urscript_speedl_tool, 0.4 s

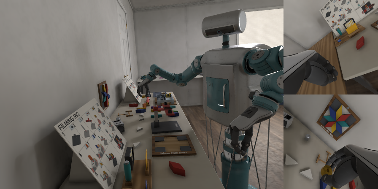R -10 290 1434, 0 100 1, -99 0 13, 23, tips 15 27 124, 24 66 126, 6 65 125. L 285 300 523, 0 100 0, 96 0 27, 0, tips 14 -44 124, 24 -51 125, 6 -53 125. Base. Camera 454, -2 19 98, 100 8 0

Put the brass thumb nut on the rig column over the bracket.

speedl(in_tool([0.000, 0.000, 0.000, 0.00, 0.00, 0.00]), a=5) # right
rq_move(234) # right
set_thumb([0.000, 0.000, 0.000]) # right
set_index([0.000, 0.000, 0.000]) # right
set_middle([0.000, 0.000, 0.000]) # right
speedl(in_tool([0.000, 0.000, 0.000, 0.00, 0.00, 0.00]), a=5) # left
rq_move(255) # left
set_thumb([0.000, 0.000, 0.000]) # left
set_index([0.000, 0.000, 0.000]) # left
set_middle([0.000, 0.000, 0.000]) # left
set_base([0.015, 0.056, -0.045])
